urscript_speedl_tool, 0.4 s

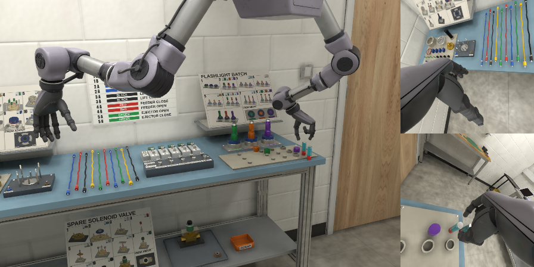R 465 447 1421, 0 100 0, 99 0 -14, 22, tips 15 21 125, 23 72 126, 5 44 74, -11 41 66, -27 37 59. L -431 262 963, 32 93 -19, 78 -37 -51, 96, tips 15 12 123, 26 -105 124, 5 -106 125, -16 -106 122, -40 -102 103. Base. Camera 1402, -1 28 96, 100 3 0

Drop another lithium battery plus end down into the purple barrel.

speedl(in_tool([0.002, 0.002, 0.044, 0.00, 0.00, 0.00]), a=5) # right
rq_move(229) # right
set_thumb([0.000, 0.015, 0.000]) # right
set_index([-0.001, -0.016, 0.000]) # right
set_middle([0.000, 0.000, 0.000]) # right
set_ring([0.000, 0.000, 0.000]) # right
set_little([0.000, 0.000, 0.000]) # right
speedl(in_tool([0.000, 0.000, 0.000, 0.00, 0.00, 0.00]), a=5) # left
rq_move(0) # left
set_thumb([0.000, 0.000, 0.000]) # left
set_index([0.000, 0.000, 0.000]) # left
set_middle([0.000, 0.000, 0.000]) # left
set_ring([0.000, 0.000, 0.000]) # left
set_little([0.000, 0.000, 0.000]) # left
set_base([0.000, 0.000, 0.000])
